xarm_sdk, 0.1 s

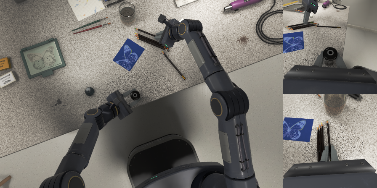R 759 -180 16, 34 36 -87, 73 -69 -1, 7. L 538 12 35, 20 -81 -56, -97 -24 0, 37. Camera 453 21 1003, 8 -4 -100, -35 -94 0
right.set_servo_cartesian([759.4, -180.0, 16.2, -179.6, -29.8, 46.4])
right.set_gripper_position(52)
left.set_servo_cartesian([538.4, 12.0, 34.8, -180.0, -56.2, -76.4])
left.set_gripper_position(284)

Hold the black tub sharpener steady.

right.set_servo_cartesian([759.4, -179.8, 16.2, -179.6, -29.9, 46.4])
right.set_gripper_position(1)
left.set_servo_cartesian([538.6, 12.1, 34.6, -180.0, -56.2, -76.3])
left.set_gripper_position(0)
